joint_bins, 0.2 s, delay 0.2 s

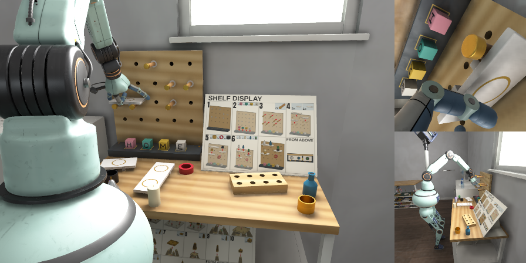R joints -17 41 88 -26 23 38, 642 156 219, 44 -2 -90, 90 0 44, 132, tips 0 28 102, 84 48 139, -85 48 139. Torso joints 301. Base. Camera -424 -311 502, 93 15 -33, 15 -99 -2

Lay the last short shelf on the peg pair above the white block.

127 120 133 130 131 127 237 128 128 130 128 128 128 128 128 128 128 128 128 128
